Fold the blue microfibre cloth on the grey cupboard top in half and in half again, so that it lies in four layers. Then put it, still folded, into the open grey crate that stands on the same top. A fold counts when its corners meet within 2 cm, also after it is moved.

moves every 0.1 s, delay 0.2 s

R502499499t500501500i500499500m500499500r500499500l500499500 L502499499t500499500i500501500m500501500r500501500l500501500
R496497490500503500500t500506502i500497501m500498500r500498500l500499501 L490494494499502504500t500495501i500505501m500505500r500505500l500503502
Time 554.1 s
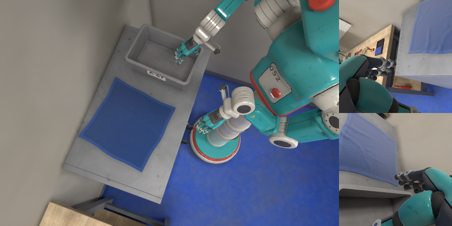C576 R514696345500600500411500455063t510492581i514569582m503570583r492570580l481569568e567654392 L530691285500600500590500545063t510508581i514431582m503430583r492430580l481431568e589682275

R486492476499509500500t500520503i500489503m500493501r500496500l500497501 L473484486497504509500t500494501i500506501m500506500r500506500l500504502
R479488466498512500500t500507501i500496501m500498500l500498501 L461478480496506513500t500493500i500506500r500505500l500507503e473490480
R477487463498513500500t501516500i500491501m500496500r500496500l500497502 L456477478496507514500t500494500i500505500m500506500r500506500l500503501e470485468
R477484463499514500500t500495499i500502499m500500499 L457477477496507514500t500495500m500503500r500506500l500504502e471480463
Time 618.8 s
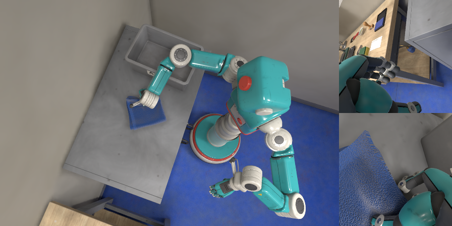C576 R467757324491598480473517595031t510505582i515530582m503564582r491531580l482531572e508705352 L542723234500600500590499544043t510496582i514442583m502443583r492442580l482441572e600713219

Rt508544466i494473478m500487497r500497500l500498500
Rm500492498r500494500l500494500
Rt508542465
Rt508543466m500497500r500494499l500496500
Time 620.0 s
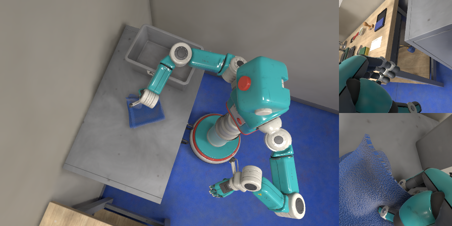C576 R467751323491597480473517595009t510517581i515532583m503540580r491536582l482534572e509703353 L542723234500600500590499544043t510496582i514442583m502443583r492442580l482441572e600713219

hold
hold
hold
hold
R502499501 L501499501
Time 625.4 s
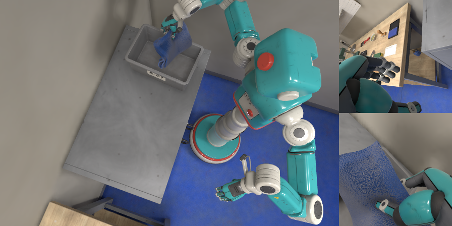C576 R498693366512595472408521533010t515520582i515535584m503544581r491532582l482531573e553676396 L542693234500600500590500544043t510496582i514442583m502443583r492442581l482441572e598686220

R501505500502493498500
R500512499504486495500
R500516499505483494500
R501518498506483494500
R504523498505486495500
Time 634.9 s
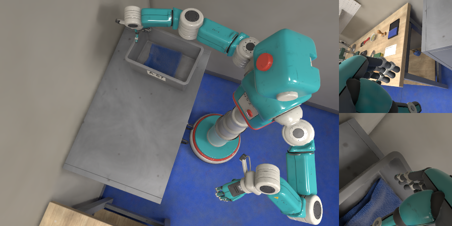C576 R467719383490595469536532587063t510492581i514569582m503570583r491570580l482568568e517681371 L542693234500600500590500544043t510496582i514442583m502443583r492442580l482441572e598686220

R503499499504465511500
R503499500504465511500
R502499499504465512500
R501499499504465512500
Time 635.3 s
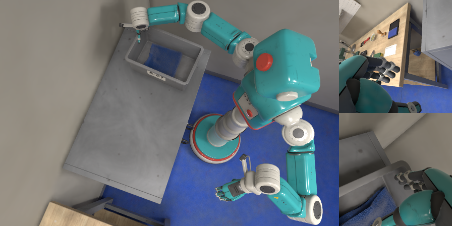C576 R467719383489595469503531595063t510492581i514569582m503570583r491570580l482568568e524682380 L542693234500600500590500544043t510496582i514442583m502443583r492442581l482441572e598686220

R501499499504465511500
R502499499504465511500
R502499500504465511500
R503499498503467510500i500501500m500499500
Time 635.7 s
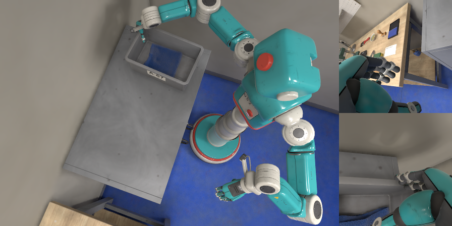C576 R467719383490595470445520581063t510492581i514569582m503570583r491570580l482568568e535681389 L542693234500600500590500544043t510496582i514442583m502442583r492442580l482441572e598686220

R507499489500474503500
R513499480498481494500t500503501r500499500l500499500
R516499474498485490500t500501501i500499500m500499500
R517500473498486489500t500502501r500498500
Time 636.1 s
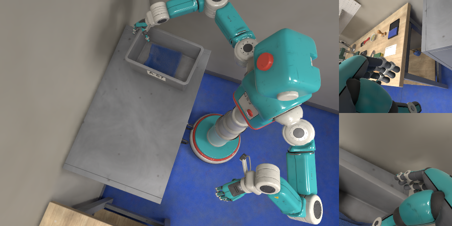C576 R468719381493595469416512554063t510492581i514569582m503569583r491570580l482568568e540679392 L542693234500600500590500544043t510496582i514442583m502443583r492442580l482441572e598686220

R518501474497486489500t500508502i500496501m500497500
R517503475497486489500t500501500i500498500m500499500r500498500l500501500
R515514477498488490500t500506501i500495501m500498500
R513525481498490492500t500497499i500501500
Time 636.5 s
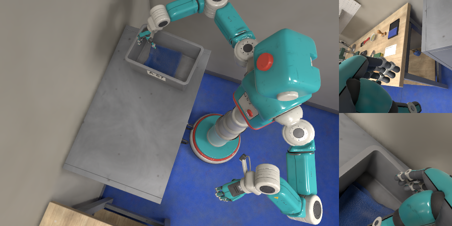C576 R475719370514593466410526534062t510496582i514568582m503568583r491568581l482566569e539679391 L542693234500600500590500544043t510496582i514442583m502442583r492442580l482441572e598686220

R508534489499494495500i500501500
R504539496
R502540500
R501537500
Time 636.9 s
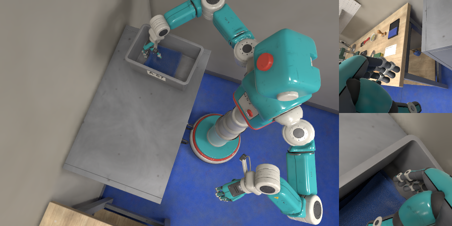C576 R481731362531589467410538520059t510497582i514566583m503566582r491567580l482566569e536682389 L542693234500600500590500544043t510496582i514442583m502443583r492442580l482441572e598686220

R501530500
R501523500
R502517500
R502513500
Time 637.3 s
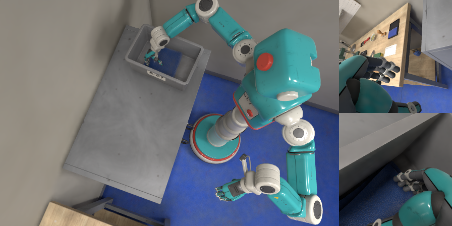C576 R481745362531589467410538520060t510496582i514566583m503566582r491567580l482566569e533684388 L542693234500600500590500544043t510496582i514442583m502442583r492442580l482441572e598686220

R500507502
R499502503
R499499504
R499499504
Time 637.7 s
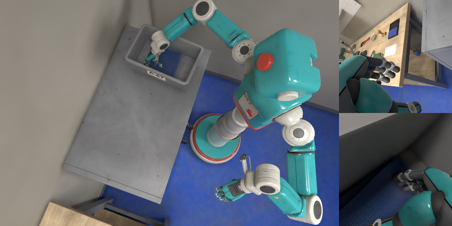C576 R480750363530590467410538520060t510496582i514566583m503566582r492566581l482566569e531687386 L542693234500600500590500544043t510496582i514442583m502442583r492442580l482441572e598686220

R498500504m499501500r500502499
R499498504
R500489503
R501478501t500499500i500501500m500502500r500503500
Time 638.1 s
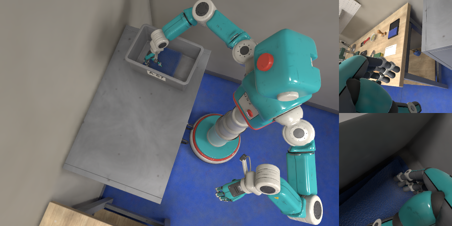C576 R479750364530590467410538520060t510496582i514566583m503566582r492565581l482566569e531687386 L542693234500600500590500544043t510496582i514442583m502442583r492442581l482441572e598686220

R503466499r500502500
R506457498t500498500i500502500l500501499
R508452497
R508451497m500501500r500501500l499502499
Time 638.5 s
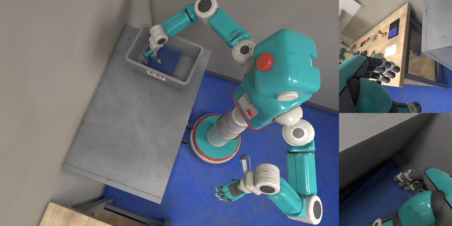C576 R479742365530590467410538520062t510495582i514567583m502567583r492569580l482566569e533684388 L542693234500600500590500544043t510496582i514442583m502443583r492442580l482441572e598686220

R508451496t500499500
R509451496t500498499i500502499m500502500r500501500
R509451496r500501500
R508454497
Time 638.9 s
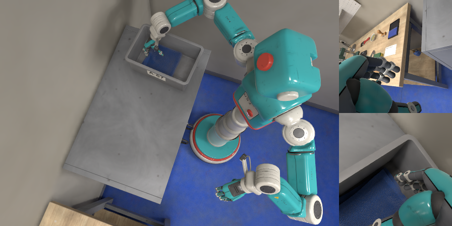C576 R482722364530590467410538520063t510494582i514568583m503568583r492569580l481568568e538679391 L542693234500600500590500544043t510496582i514442583m502442583r492442581l482441572e598686220

R506471498
R503489499
hold
hold
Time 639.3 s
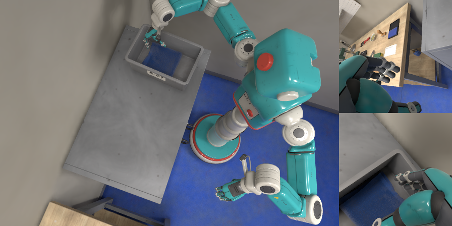C576 R485704363530590467410538520063t510492581i514567583m503570583r492570580l481568568e539678391 L542693234500600500590500544043t510496582i514442583m502443583r492442580l482441572e598686220

R502500500
hold
hold
hold
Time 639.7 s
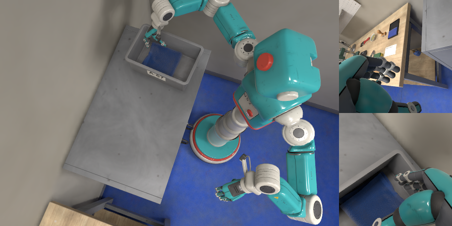C576 R485704363530589467410538520063t510492581i514568583m503570583r492570580l481568568e539678391 L542693234500600500590500544043t510496582i514442583m502443583r492442580l482441572e598686220

hold
hold
hold
hold
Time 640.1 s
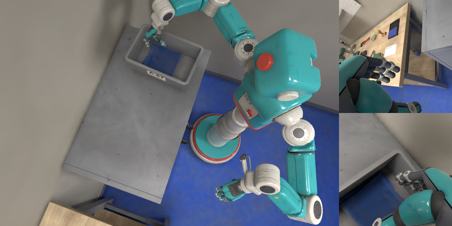C576 R485704363530589467410538520063t510492581i514568582m503570583r492570580l481568568e539678391 L542693234500600500590500544043t510496582i514442583m502443583r492442580l482441572e598686220

hold
Ri500501500
done
